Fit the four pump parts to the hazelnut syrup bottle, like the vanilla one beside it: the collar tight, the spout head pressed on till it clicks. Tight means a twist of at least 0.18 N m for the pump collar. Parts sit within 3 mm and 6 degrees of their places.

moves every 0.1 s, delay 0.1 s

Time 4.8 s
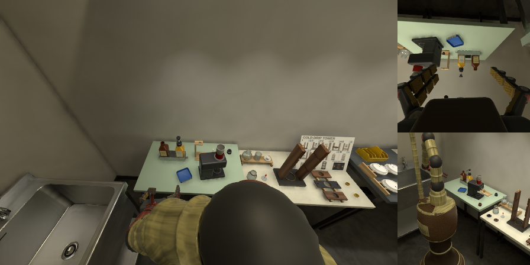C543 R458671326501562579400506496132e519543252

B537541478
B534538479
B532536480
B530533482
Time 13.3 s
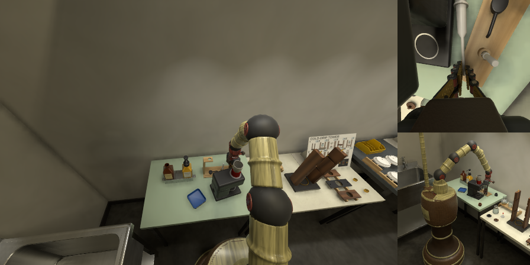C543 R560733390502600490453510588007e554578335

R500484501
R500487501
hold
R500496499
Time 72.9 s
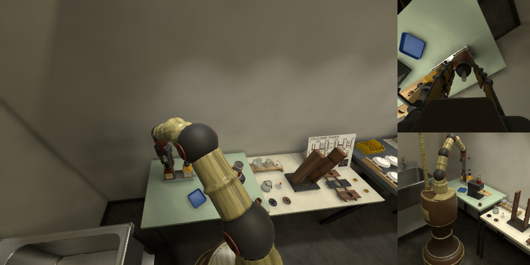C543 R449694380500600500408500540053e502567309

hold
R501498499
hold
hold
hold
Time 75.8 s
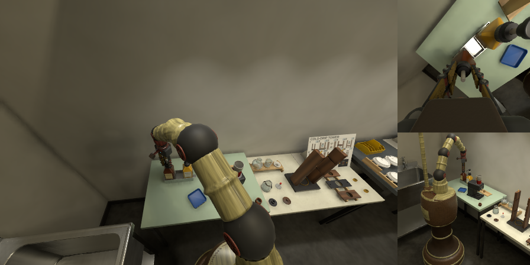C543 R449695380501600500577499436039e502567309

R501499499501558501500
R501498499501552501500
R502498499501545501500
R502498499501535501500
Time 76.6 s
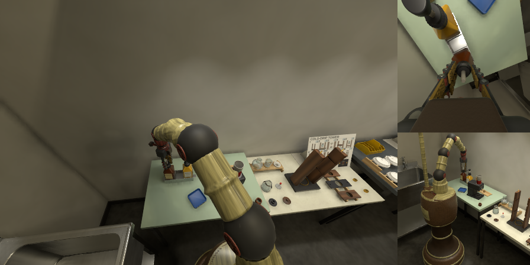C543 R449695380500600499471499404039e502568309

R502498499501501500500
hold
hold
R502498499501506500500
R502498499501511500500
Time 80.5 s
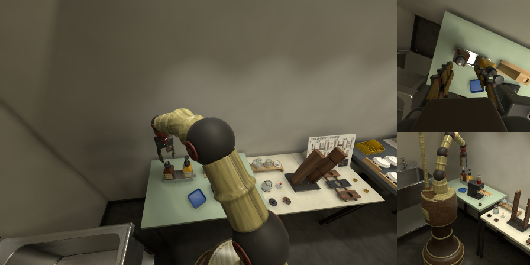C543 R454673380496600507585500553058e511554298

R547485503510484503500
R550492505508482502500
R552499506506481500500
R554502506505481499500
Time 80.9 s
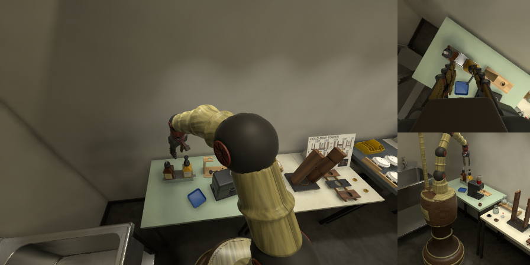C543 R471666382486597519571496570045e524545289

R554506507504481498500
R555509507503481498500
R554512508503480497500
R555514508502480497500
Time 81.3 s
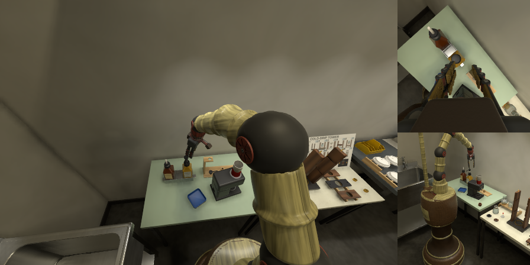C543 R492668385482596520550491586045e534543288

R554516509501480497500
R554518509501480497500
R552521509501480498500
R550523508501480499500
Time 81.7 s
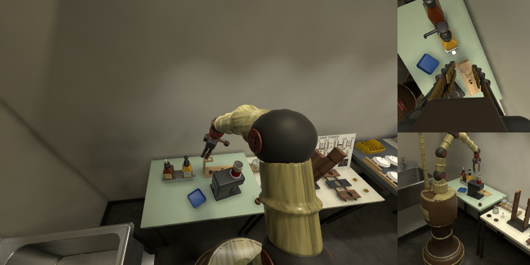C543 R514675389479596516523489597045e541546294

R547527508500480500500
R543532507498481502500
R535539506497482505500
R525546504495484508500
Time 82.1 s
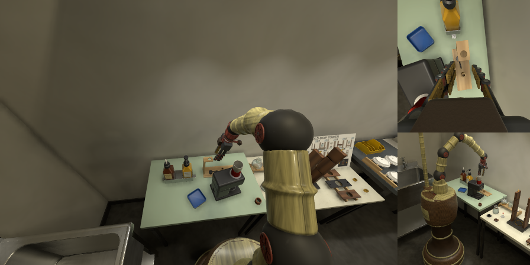C543 R532687393474596509495489599045e549554305

R508551501493488510500
R493551498492493510500
R483547496494497508500
R481539495497499505500
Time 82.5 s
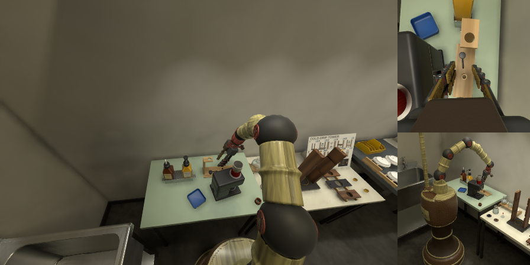C543 R537707394461592494478498598045e556571322

R484527495499500502500
R490516496
R495507498
Re500502511
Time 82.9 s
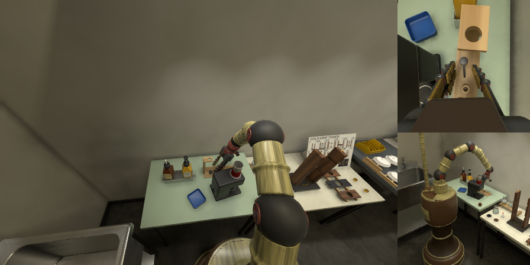C543 R531720392457590490477500597045e555579328

hold
hold
hold
R500498499
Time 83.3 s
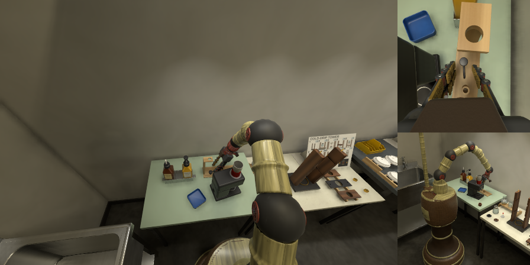C543 R530721392457590490477500597045e555579329

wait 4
R499499499
hold
hold
hold
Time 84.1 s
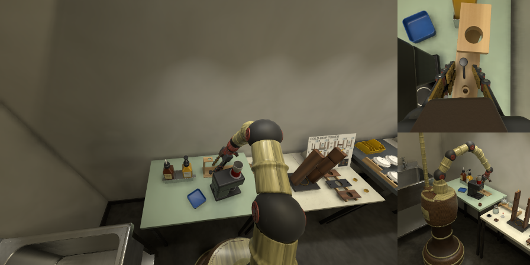C543 R530721392457590490477500597045e555579330

R496505498
R492512497
R488520496
R487521497
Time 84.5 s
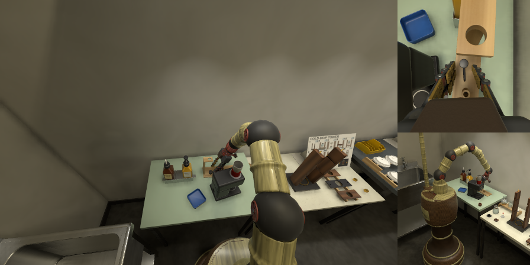C543 R528724392457590490477500597045e554581331

R489518497
R493512497
R497504498
R500500498
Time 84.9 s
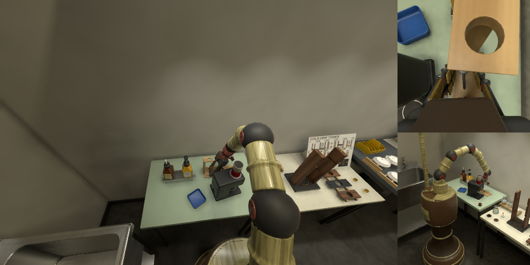C543 R524732391457590490477500597045e552586333

R501498499500499501500
R501499499500499501471
hold
Re499501505
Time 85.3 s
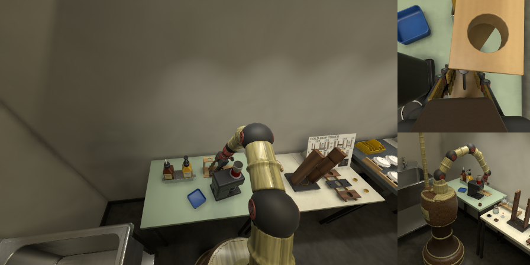C543 R524732391456589490477500597045e552586334

R500498499
hold
hold
hold
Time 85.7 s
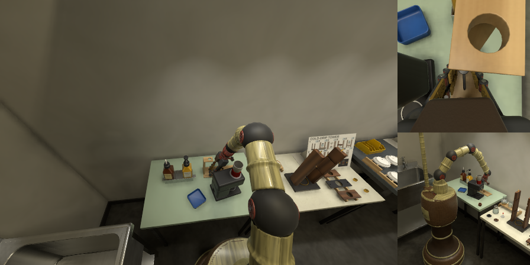C543 R524732391457589490477500597034e552586334

hold
hold
hold
hold
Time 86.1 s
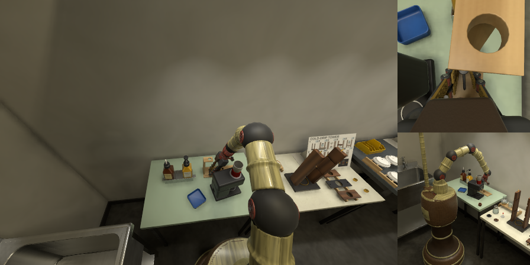C543 R524732391457589490477500597028e552586334

hold
R502488501
R504477503500501499500
R511463507501502498500
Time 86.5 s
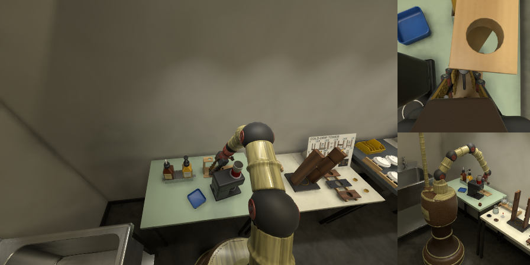C543 R524730391456589490477500597028e552585333

R517457509502504496500
R526454513504508492500
R530456514505512489500
R527457511506514489500
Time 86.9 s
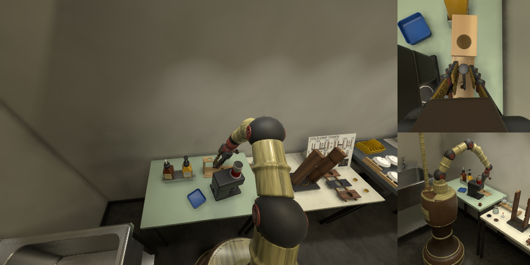C543 R532713396463593497485497599028e553574326

R518457507505516490500
R507458502504518492500
R497460499504519494500
R486462494503520496500
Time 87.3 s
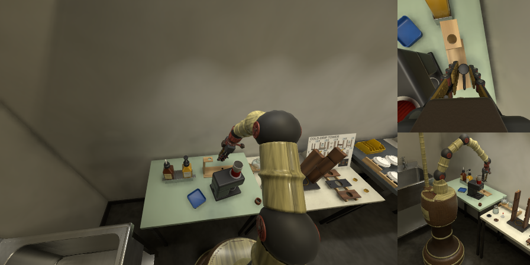C543 R538697399476596511508490599028e552561314

R479464490502520498500
R471466487501520500500
R465469485500520501500
R459470482499520503500
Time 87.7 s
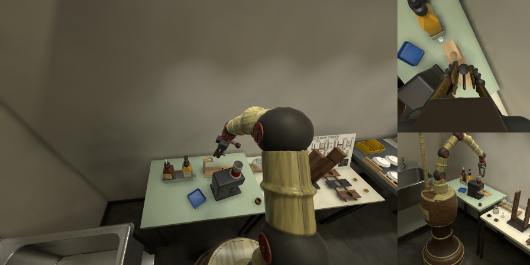C543 R529683396483596520535487593028e546550301

R456472480499520504500
R453474480499520505500
R452476480499519505500
R451478481499519505500
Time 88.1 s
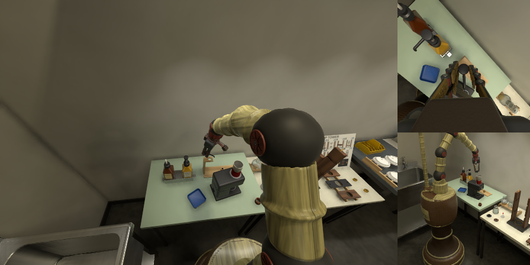C543 R511672388486596524560489579028e540543290

R451479482500520505500
R451483484500520505500
R451485486501520505500
R451488488501520505500
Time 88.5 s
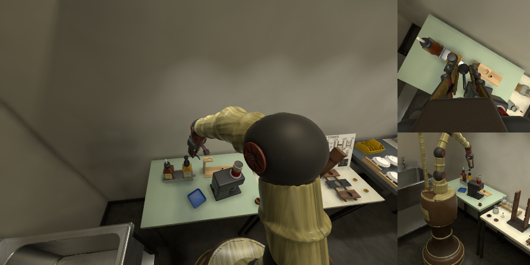C543 R491665381488595528580493559028e534540282

R451490490502520505500
R451494492503519505500
R451497495504519505500
R451501498504519505500
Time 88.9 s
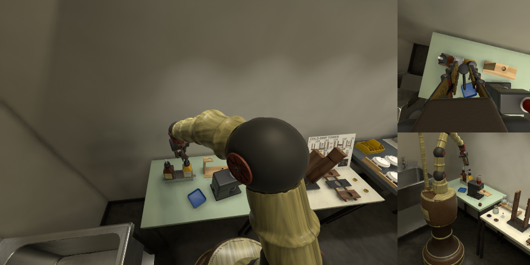C543 R471662378492593535594496535028e527541279

R452504500505519505500
R458512501505517504500e467515513
R467517502505513503500e469516514
R481518502504508502500e477514512
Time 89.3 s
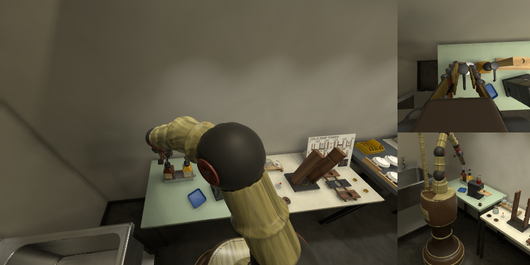C543 R452666378497591542600498510028e516546282

R494516500e487511509
R501507499e494506506
Re496504504
R502498499
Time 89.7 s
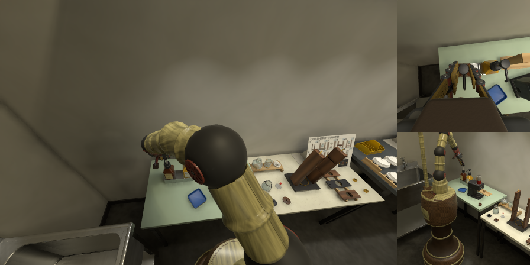C543 R449672378498589545600500505028e510549285

hold
hold
hold
hold
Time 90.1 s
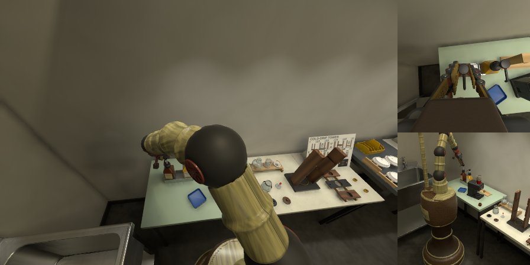C543 R449672378498590544600500505028e510549285

hold
hold
hold
R502498499
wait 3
R501503499
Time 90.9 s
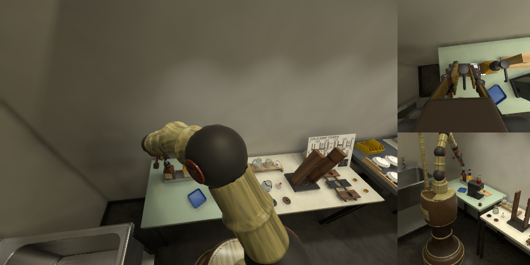C543 R449672379498590544600500505028e510549285

R501509499501500501500
R501511499
R501509499
R501508499
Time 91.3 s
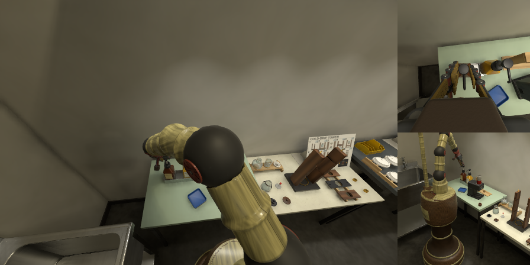C543 R449676379497589545600500505028e509550286

R501509499
R502510499
R502513499
R502513500
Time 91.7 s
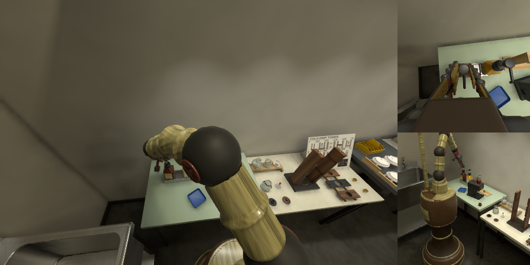C543 R448678379497589546600501505028e508551288

hold
hold
R501503500
R501500500499500500522
R501499500
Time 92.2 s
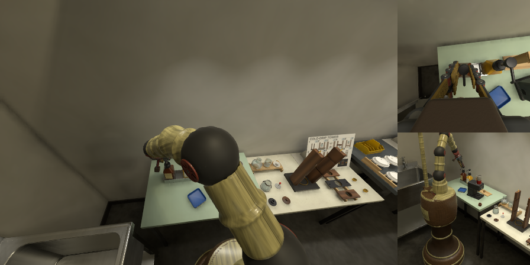C543 R448679379497589546600500505027e507552289

R502499499500500500500
R502499499
hold
hold
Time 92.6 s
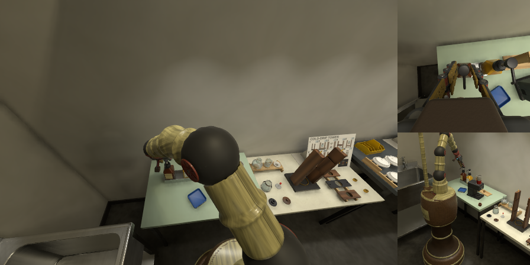C543 R449679379498589545600500505041e508552287

hold
hold
hold
hold
R502498499497500500500
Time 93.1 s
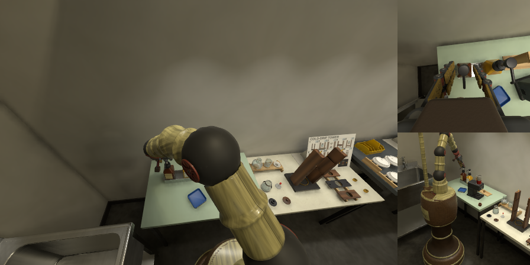C543 R449679379498589545600500505050e508551287

R502498499493500500500
R501497500489500499500
R500498500487500499500
R500498499488500500500
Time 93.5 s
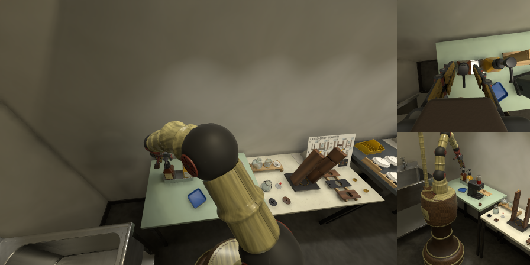C543 R449678379499594535600500505050e508552290

R501498499492500500500
R502497499496500500500
R502498498
hold
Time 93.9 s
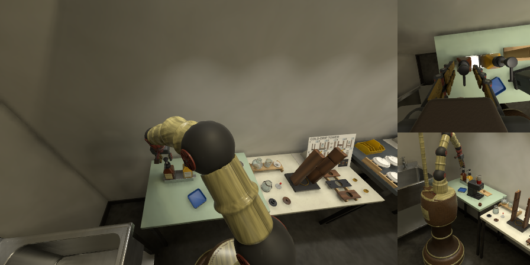C543 R449678379499597526600500505050e507553293

R501499499500500500466
hold
hold
hold
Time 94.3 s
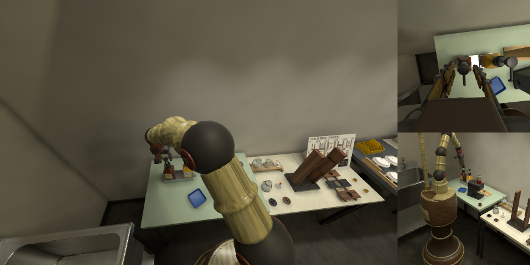C543 R449678379499597525600500505050e507553294

hold
hold
hold
hold
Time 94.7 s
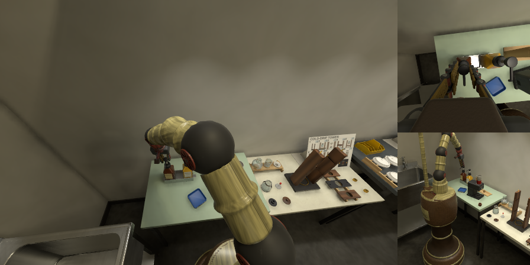C543 R449678379499597525600500505028e507553294

hold
hold
hold
hold
